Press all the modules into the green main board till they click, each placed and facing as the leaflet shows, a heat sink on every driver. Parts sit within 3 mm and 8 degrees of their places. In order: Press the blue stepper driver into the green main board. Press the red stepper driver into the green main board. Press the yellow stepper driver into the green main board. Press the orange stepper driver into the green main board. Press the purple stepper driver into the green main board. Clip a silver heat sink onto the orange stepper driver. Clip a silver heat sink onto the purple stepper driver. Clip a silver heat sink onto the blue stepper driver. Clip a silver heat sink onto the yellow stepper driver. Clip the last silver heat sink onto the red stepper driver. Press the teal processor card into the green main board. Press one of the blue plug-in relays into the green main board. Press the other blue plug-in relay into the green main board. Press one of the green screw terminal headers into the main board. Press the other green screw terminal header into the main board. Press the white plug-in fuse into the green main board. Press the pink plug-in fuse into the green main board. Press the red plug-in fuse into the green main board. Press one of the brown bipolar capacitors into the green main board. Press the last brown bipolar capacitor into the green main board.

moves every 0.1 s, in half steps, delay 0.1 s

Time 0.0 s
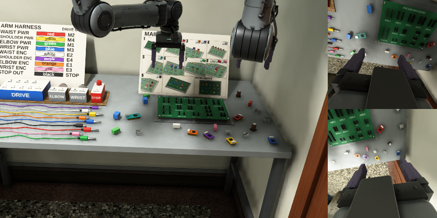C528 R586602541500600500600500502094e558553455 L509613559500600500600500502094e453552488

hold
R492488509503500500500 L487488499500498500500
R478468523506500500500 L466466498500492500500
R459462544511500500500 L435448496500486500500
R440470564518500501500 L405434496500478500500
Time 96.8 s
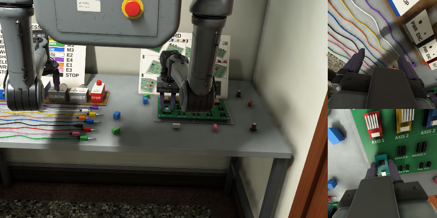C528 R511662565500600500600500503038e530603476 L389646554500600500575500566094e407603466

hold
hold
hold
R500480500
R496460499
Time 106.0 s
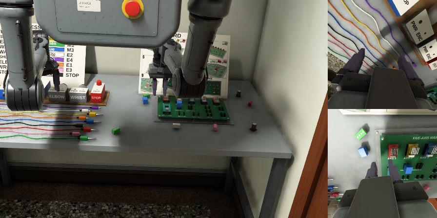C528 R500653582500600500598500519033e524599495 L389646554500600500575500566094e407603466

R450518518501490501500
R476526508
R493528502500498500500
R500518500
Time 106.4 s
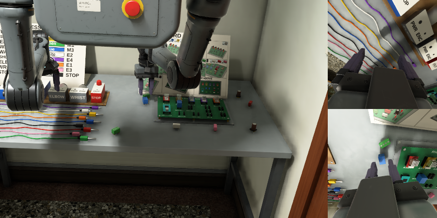C528 R488657586500600500596500527033e521597503 L389646554500600500575500566094e407603466

hold
hold
hold
R499514501500502500500
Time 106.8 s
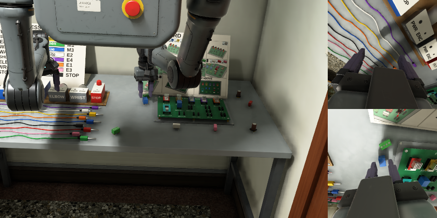C528 R488659586500600500596500528033e521596503 L389646554500600500575500566094e407603466

R500528503500504500500
R501528501
R500522500501502501478
R500514500
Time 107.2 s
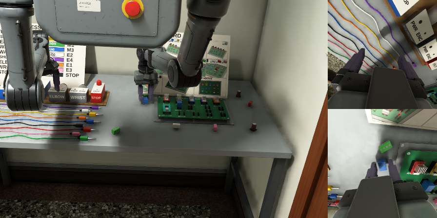C528 R488664587500600500596500526033e522596504 L389646554500600500575500566094e407603466

hold
R500502500
hold
R500500500
hold
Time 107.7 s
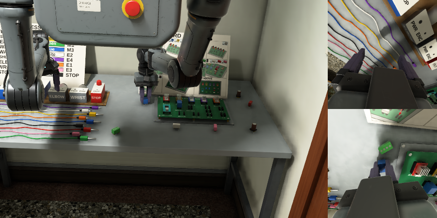C528 R487666587500600501597500526019e522596504 L389646554500600500575500566094e407603466

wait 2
R503490500
R508478497
R528460491500504500500
R552444486500508500500
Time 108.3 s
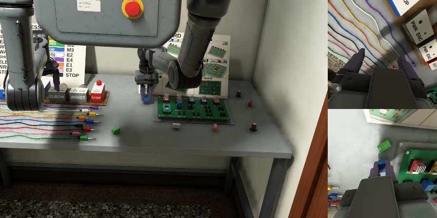C528 R489662586500600501597500525019e522596503 L389646554500600500575500566094e407603466

R580434477499512499500
R602434470499514499500
R615452466500516500500
R619478464500516500500
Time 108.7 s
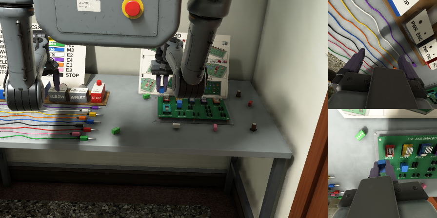C528 R508648581499600501599500516019e525600494 L389646554500600500575500566094e408603466

R614508467499516499500
R604532472499514499500
R579544478500510500500
R551546485500508500500
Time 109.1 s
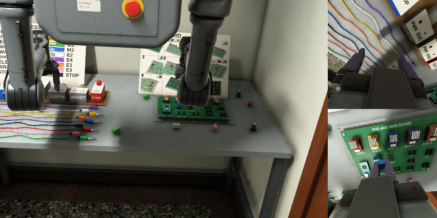C528 R532651574499600501600501505019e528602485 L389646554500600500575500566094e408603466

R525536494
R510522498
R500510500
hold
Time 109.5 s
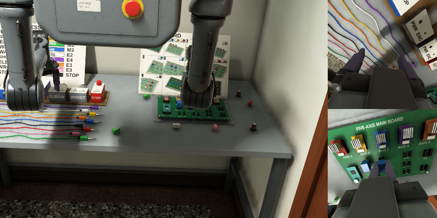C528 R537658573499600501600501502019e531603482 L389646554500600500575500566094e407603466

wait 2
R500502500
R500506500
R500510500
R500512500
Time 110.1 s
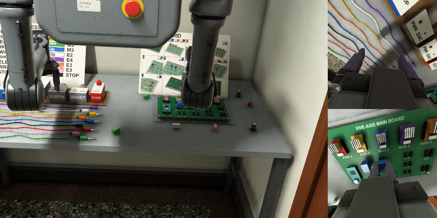C528 R537659572499600501600501502019e531603482 L389646554500600500575500566094e407603466

R500518500
R500522497
hold
hold
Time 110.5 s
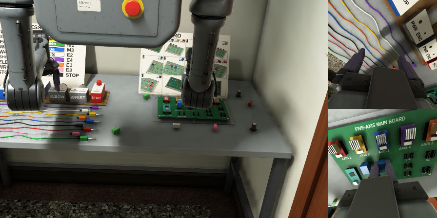C528 R537660573499600501600501502019e532602482 L389646554500600500575500566094e407603466

R500504497
R499496499
hold
R500496500
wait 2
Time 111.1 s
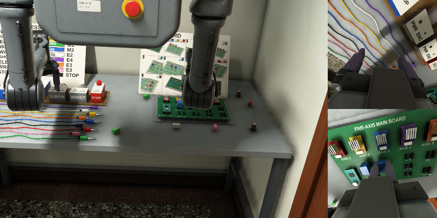C528 R537661573500600501600500502019e532603482 L389646554500600500575500566094e407603466

R500496500499500499510
R500498500499500499508
hold
hold
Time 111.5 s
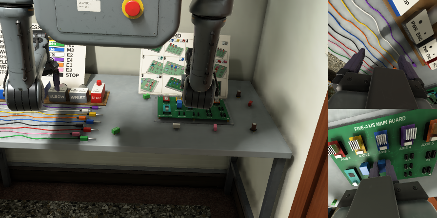C528 R537660573500600500600500502028e532603483 L389646554500600500575500566094e407603466

hold
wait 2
R500478500
R500458500
R496456502
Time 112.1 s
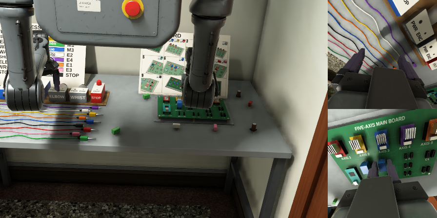C528 R537658573500600500600500502027e532603483 L389646554500600500575500566094e407603466

R489466506500496500516
R462480519500486500500
R433492536500476500500
R412498549500470500500
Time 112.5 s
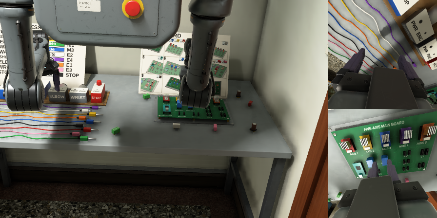C528 R533651575500600501600500507027e529602485 L389646553500600500575500566094e407603466

R401500555500466500500
R397500556500464500500
R397500556500464500500
R397500556499464501500
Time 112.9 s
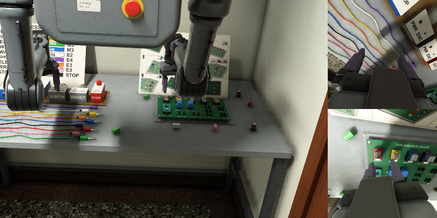C528 R512651586500600500595500532043e527599498 L389646554500600500575500566094e407603466

R401506552500466503500
R422522542501474501500
R450538527501482501500
R478542512
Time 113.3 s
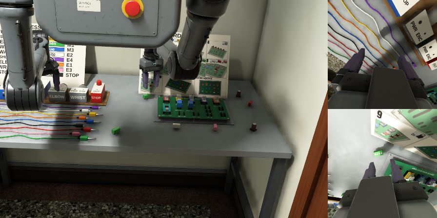C528 R491653598500600500584500554043e521591513 L389646554500600500575500566094e407603466

R496536502
R501522499500500500500
hold
hold
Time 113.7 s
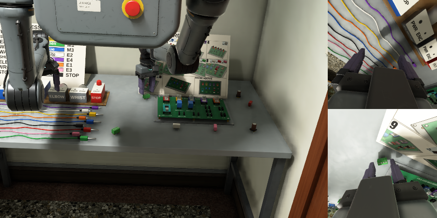C528 R488660599500600500582500557043e520589517 L389646554500600500575500566094e407603466

hold
R500514500
R500524500
R501522501
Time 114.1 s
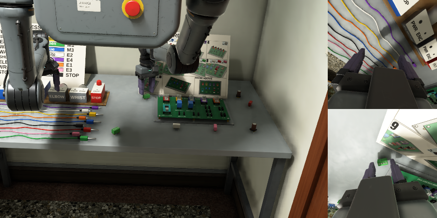C528 R488662599500600500582500557043e520589517 L389646554500600500575500566094e407603466

R501516501500498500478
R500512500
hold
R499502499
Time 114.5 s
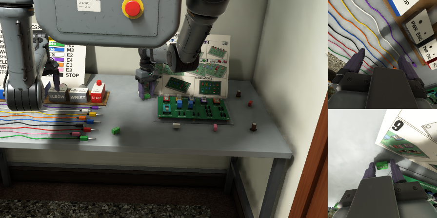C528 R488666599500600500581500558043e520588519 L389646554500600500575500566094e407603466

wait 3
R500502500500500500490
hold
hold
R501490499500502500500
R506478494
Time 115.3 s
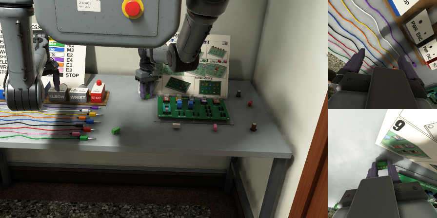C528 R488666599500600500581500558029e520588519 L389646554500600500575500566094e407603466

R517460483500508500500
R532444467500514500500
R550442448500522500500
R563450433500528500500
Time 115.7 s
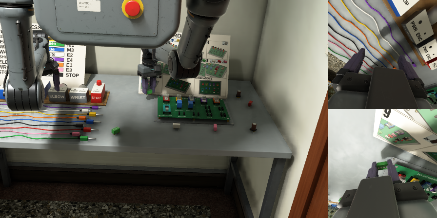C528 R492657595500600500585500553029e522593511 L389646554500600500575500566094e408603466

R573466423499532499500
R579480420499534499500
R579492420499534499500e509522415
R576502420499532499500e506516418
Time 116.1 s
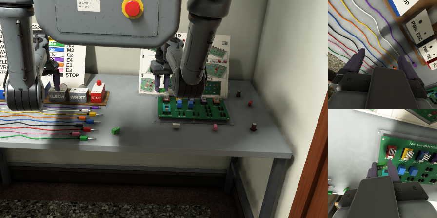C528 R507649579500600501595500532029e525601491 L389646554500600500575500566094e408603466

R572514425497530500500e512510420
R566524433497528500500e514504427
R550532451500522500500e513502446
R530536468500514500500
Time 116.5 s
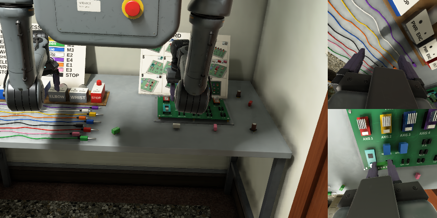C528 R523651563499600500600501509029e527603474 L389646554500600500575500566094e408603466

R515532484499508499500
R506522494
R501510499
hold
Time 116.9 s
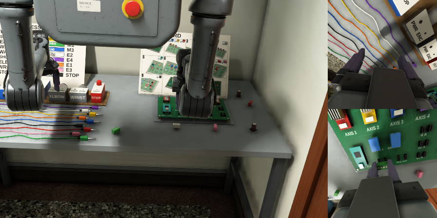C528 R527658558500600499600500502029e529603469 L389646554500600500575500566094e407603466

hold
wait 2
R499502501501500501500
R500506503
R499512501
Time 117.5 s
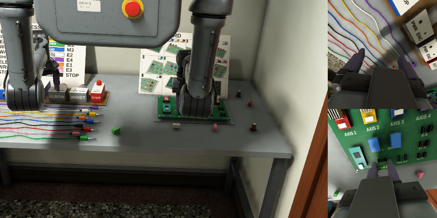C528 R527658558500600500600500502029e529603469 L389646554500600500575500566094e407603466

R500514500
R500516500
R500518497
R500518497
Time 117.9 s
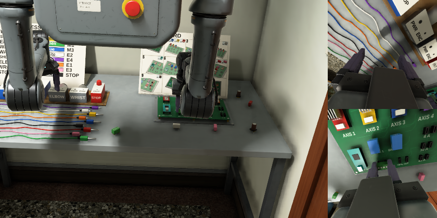C528 R527661559500600500600500502029e530603469 L389646554500600500575500566094e407603466

R500516497
R499506499
R500498500
R500496500
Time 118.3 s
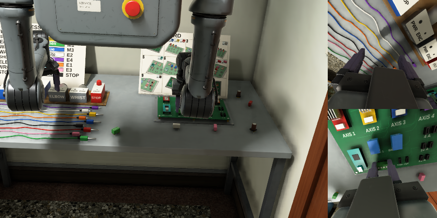C528 R527661559500600500600500502029e530603469 L389646554500600500575500566094e407603466

hold
hold
R500498500500500500510
R500498500500500500509
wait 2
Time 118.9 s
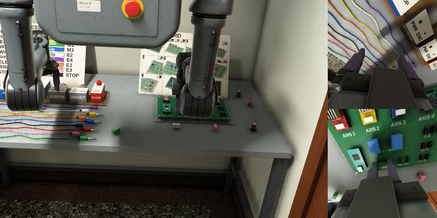C528 R527661559500600500600500502031e530603469 L389646554500600500575500566094e407603466

hold
hold
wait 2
R500480500
R496460499
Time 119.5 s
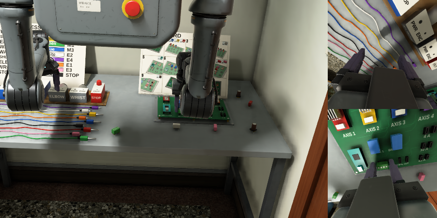C528 R527660559500600500600500502038e530603469 L389646554500600500575500566094e407603466

R481456491500506500500
R464464477500514500491
R437480462500522500500
R414494449500528500500
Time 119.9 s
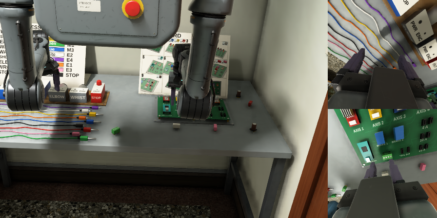C528 R521651555499600500600501494038e528603466 L389646554500600500575500566094e407603466

R404500445500532500500
R402502443500534500500
R402502443499534501500
R402500443499534501500
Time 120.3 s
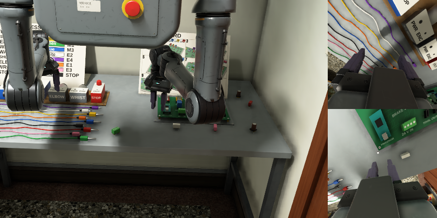C528 R500651543501600500595500470029e535602460 L389646554500600500575500566094e407603466

R401500445499534501500
R402500443501532501500
R404502445501532501500
R409506447499532501500
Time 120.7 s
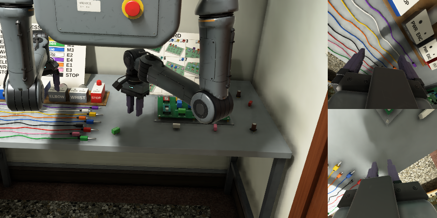C528 R478651530500600501585500447029e540603463 L389646554500600500575500566094e407603466

R425522460499526501500
R448538473499516501500
R477540486500508500500
R494534497
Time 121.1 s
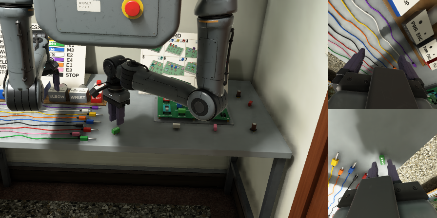C528 R464657522500600500575500433029e538603469 L389646554500600500575500566094e407603466

R501520501
hold
hold
R500514500
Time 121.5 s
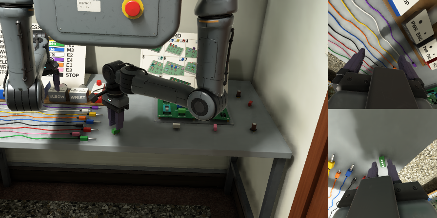C528 R464661522500600500574500433029e537603469 L389646554500600500575500566094e407603466

R499524501
R499524499499500501500
R499516499500500503479
R500510500
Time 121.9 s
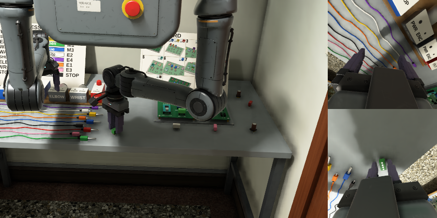C528 R463665522500600500574500433029e537603469 L389646554500600500575500566094e407603466

R501504501
hold
R500500500
hold
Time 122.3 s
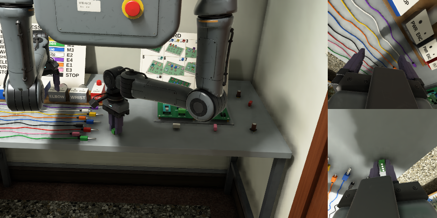C528 R464666522499600500574501433016e537603468 L389646554500600500575500566094e407603466

hold
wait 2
R501490501
R507478504500502500500
R524460512500508500500
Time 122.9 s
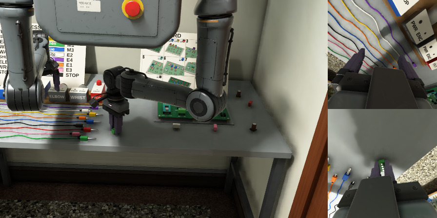C528 R464665522499600500574501433015e537603468 L389646554500600500575500566094e407603466

R544446520499514499500
R569442532499520499500
R587448542500526500500e519496471
R600464545501530499500e513496469
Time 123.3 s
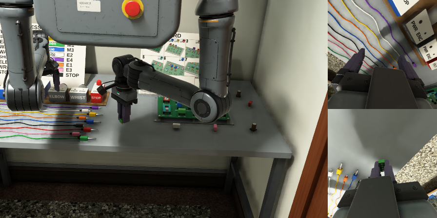C528 R473654526499600500567500426015e541603466 L389646554500600500575500566094e408603466

R606482548500530497500e508496474
R606492551500530500500
R605498552500532500500
R606502551501532499500
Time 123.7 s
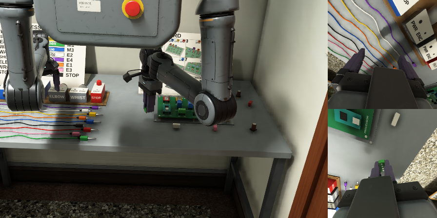C528 R496649537499600500548501412015e541602458 L389646554500600500575500566094e408603466

R607502552501532499500
R607502552501532499500
R605504552501532499500
R599512550500530500500
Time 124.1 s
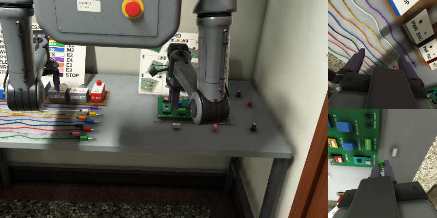C528 R520649548499600501525501403015e537602459 L389646554500600500575500566094e408603466

R587522544500526500500
R565532534500520497500
R543538522500514497500
R523532511
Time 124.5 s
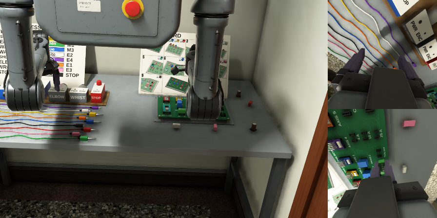C528 R539653557499600500505500400015e534603467 L389646554500600500575500566094e407603466

R507520504
R500510503
hold
hold
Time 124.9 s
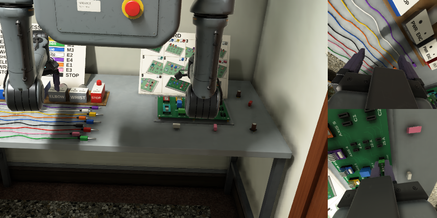C528 R542658559500600501503501400015e534603469 L389646554500600500575500566094e407603466

hold
R500504500
R501508499500502500500
R500512500
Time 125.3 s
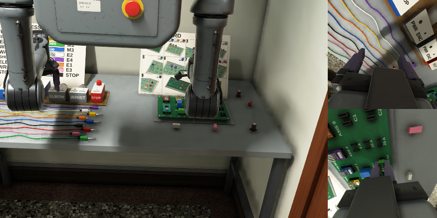C528 R542659559500600501502501400015e533603469 L389646554500600500575500566094e407603466

R500514500
R500516500
R500518497
hold
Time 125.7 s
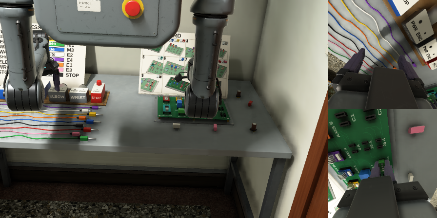C528 R542661559500600501502501400015e533603469 L389646554500600500575500566094e407603466

hold
R499508499
R500498500
hold
R499496501
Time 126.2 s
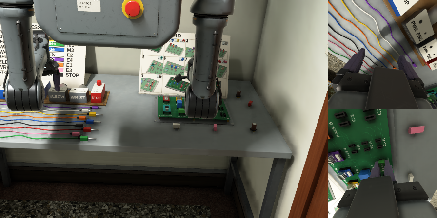C528 R542661559500600501502501400015e533603469 L389646554500600500575500566094e407603466

hold
hold
R499498501500500500510
R499498501500500500508
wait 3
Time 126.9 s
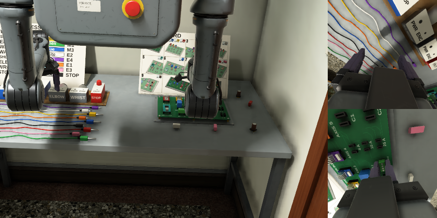C528 R542661559500600501502501400025e533603469 L389646554500600500575500566094e407603466

R501502499
hold
hold
hold
